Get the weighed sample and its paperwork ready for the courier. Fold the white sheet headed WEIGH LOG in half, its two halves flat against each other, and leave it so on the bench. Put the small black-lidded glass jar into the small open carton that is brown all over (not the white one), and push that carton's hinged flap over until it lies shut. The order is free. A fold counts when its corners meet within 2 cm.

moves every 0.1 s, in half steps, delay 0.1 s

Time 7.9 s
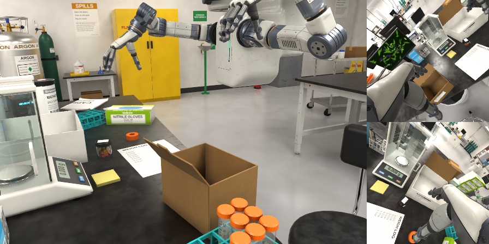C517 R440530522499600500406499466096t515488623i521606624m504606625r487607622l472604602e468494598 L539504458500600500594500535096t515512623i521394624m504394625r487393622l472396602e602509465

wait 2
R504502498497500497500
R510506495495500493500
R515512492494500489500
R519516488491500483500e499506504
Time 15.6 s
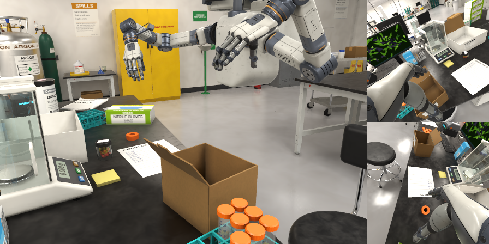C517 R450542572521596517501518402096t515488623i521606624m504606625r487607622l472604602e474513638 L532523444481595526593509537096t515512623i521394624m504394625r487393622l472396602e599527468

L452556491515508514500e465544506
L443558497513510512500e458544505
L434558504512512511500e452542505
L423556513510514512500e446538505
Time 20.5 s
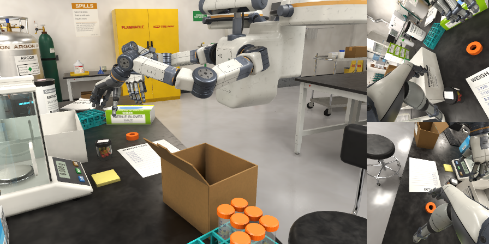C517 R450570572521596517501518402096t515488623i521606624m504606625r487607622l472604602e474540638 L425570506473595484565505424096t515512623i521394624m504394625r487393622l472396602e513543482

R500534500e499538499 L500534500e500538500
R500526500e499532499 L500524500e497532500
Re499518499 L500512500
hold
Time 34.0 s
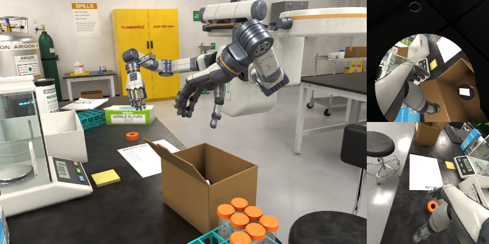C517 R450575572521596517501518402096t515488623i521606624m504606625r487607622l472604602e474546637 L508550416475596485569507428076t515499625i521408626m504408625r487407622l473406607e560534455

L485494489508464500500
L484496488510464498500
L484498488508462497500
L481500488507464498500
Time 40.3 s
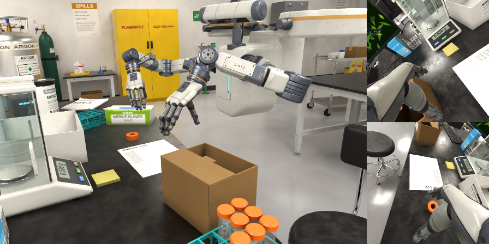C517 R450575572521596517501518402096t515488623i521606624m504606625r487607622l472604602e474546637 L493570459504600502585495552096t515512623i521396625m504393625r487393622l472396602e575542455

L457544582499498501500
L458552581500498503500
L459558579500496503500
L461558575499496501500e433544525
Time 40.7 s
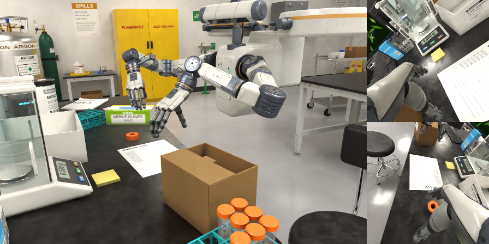C517 R450575572521596517501518402096t515488623i521606624m504606625r487607622l472604602e474546637 L483579478502600501584497554096t515512623i521396625m504393625r487393622l472396602e558552457

L461558575497498503500e432538532
L459558577499498504500
L464562568500498503500
L472564553
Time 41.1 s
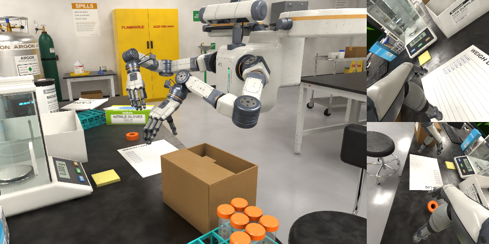C517 R450575572521596517501518402096t515488623i521606624m504606625r487607622l472604602e474546637 L474592494500600500583500556096t515512623i521396625m504393625r487393622l472396602e544562464

L483566533
L492562514
L500548503
L501532501
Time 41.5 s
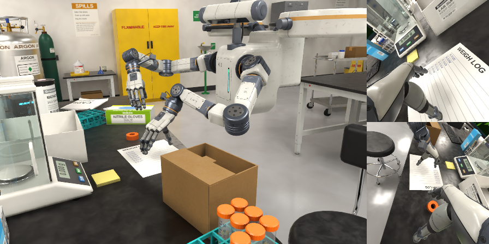C517 R450575572521596517501518402096t515488623i521606624m504606625r487607622l472604602e474546637 L470606502500600500583500556096t515512623i521396625m504393625r487393622l472396602e539569470

L500516500499498501500
L500506500
L500500500500500500500
hold
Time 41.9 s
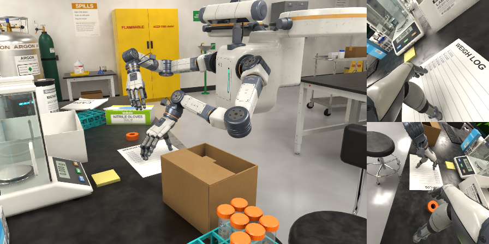C517 R450575572521596517501517402096t515488623i521606624m504606625r487607622l472604602e474546637 L470610502499600499582501557096t515512623i521396625m504393625r487393622l472396602e541571470

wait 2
L500502500
L500504500
L501506499
L500506500
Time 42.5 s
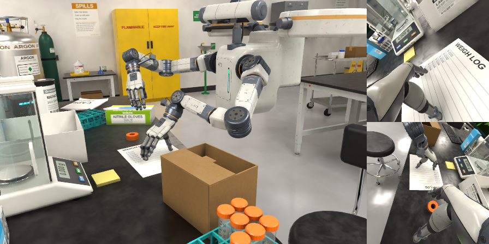C517 R450575572521596517501517402096t515488623i521606624m504606625r487607622l472604602e474546637 L470611502500600499583501556096t515512623i521396625m504393625r487393622l472396602e541571470

L500506500
L500504500500502500500
L500504500501508501500
L500504503500516503500
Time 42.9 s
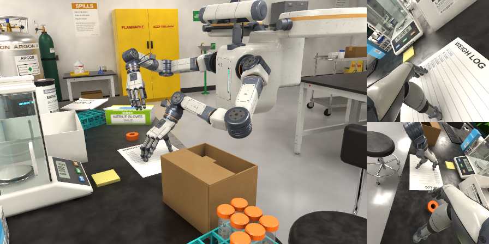C517 R450575572521596517501517402096t515488623i521606624m504606625r487607622l472604602e474546637 L470612502500600499583501556096t515512623i521396625m504393625r487393622l472396602e541572470

L502504504500520503500
L505504507500522500500
L506506508501524499500
L506506508500528500500m500501501
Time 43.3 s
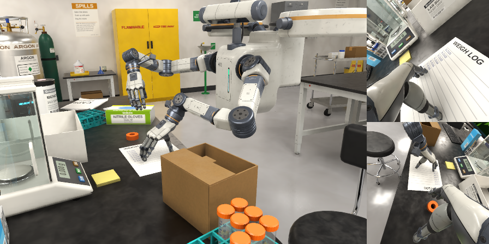C517 R450575572521596517501517402096t515488623i521606624m504606625r487607622l472604602e474546637 L470612503498600500590502544096t515512623i521396625m504393625r487393622l472396602e544571468

L506506511500530500500
L506506511501530499500m501501501
L507506510501532499500
L509506511500532500500m501502500
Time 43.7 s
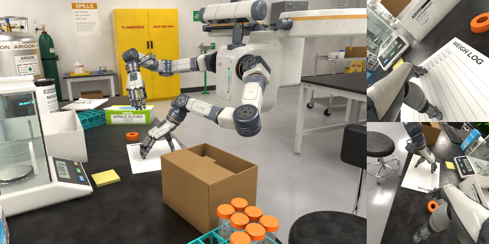C517 R450575572521596517501517402096t515488623i521606624m504606625r487607622l472604602e474546637 L471612505498600500597502524096t515512623i521396625m503393625r487393622l472396602e548569466

L508506512499534499500
L506506514500536497500
L508504512501536499500
L509506514500536500500t499499500
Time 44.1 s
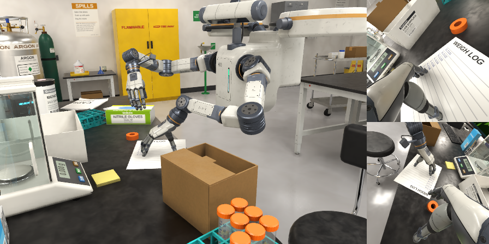C517 R450575572521596517501517402096t515488623i521606624m504606625r487607622l472604602e474546637 L472612508498600500600502499096t515513623i521396625m504393625r487393622l472396602e550566464

L508506515500536500500m501502501
L506506514500536500500
L508506515501536499500t500498500
L508506515501536499500
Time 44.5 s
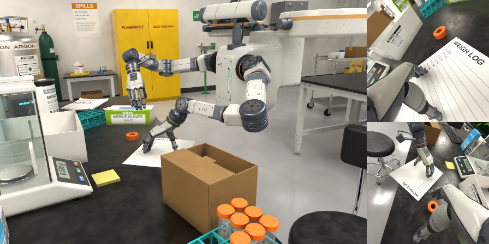C517 R450575572521596517501517402096t515488623i521606624m504606625r487607622l472604602e474546637 L474612511498600500596502473096t515513622i521396625m504394625r487393622l472396602e551564462

L508506515500536500500t500497501
L509504514500536500500t500497501m500501501
L508506515500536500500t500495501
L508506515500534500500
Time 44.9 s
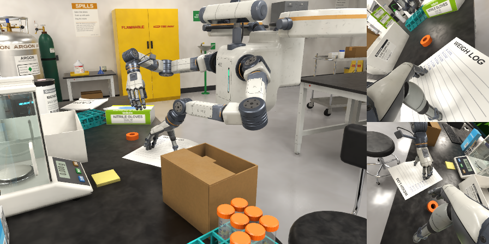C517 R450575572521596517501517402096t515488623i521606624m504606625r487607622l472604602e474546637 L475612514498600501585502448096t515512622i521396625m504394626r487393622l472396602e550562462

L508506515500532500500
L506504514501530499500m500501500
L506504514501528499500
L506506514500528500500
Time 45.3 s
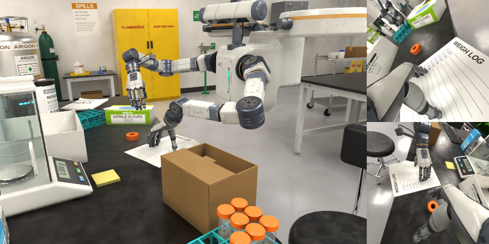C517 R450575572521596517501517402096t515488623i521606624m504606625r487607622l472604602e474546637 L476612517499600501571502430096t515510623i521396625m504394626r487393622l472396602e548561462

L508504512500526500500
L506504511500524500500
L505504510500520500500
L505504507500516500500m501501499
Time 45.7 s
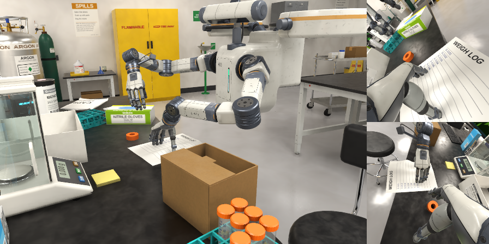C517 R450575572521596517501518402096t515488623i521606624m504606625r487607622l472604602e474546637 L478612520499600501556502417096t515510623i521396625m504394626r487393622l472396602e545561463

L503504506
hold
L500504500m500499500
hold
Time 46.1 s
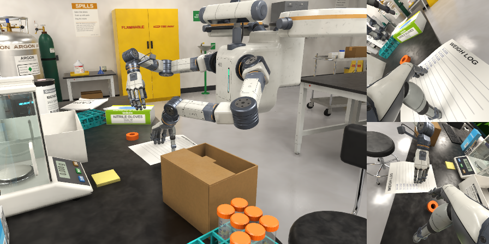C517 R450575572521596517501517402096t515488623i521606624m504606625r487607622l472604602e474546637 L478612521499600501551501414096t515510623i521396625m505395625r487393622l472396602e544562464

Lt501498500
Lm499500500
Lt501498501
Lt501498501
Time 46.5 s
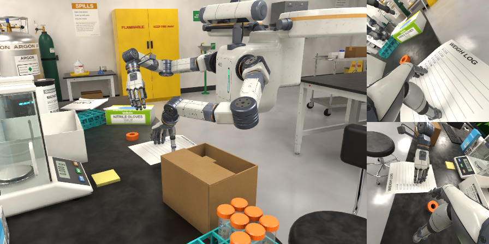C517 R450575572521596517501517402096t515488623i521606624m504606625r487607622l472604602e474546637 L478612521499600501550501414096t515509622i521396625m504394625r487393622l472396602e544562464

hold
hold
hold
Lt501499500
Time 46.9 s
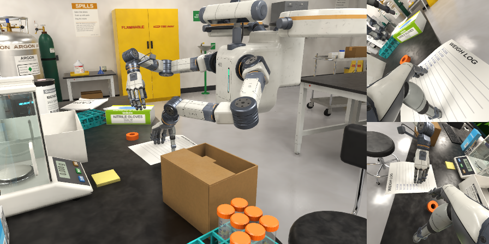C517 R450575572521596517501517402096t515488623i521606624m504606625r487607622l472604602e474546637 L478612521499600501551501414096t515509623i521396625m504394625r487393622l472396602e544562464

hold
hold
Lt501498501
Lt501499500
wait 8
Lt500499501
L501498501
L506492503
